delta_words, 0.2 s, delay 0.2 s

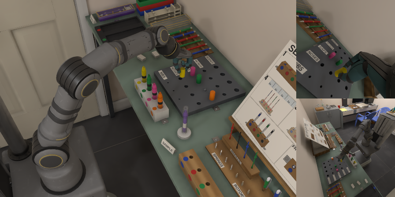R 95 776 885, 0 100 0, 92 0 39, 6, tips 13 27 105, 13 55 106, 6 37 58. Base. Camera 872, -3 72 69, 100 4 0

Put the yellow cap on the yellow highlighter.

R left 97 up 39 away 14 tipaway 0 close 6t500505499i501494498m500500501 B500500500
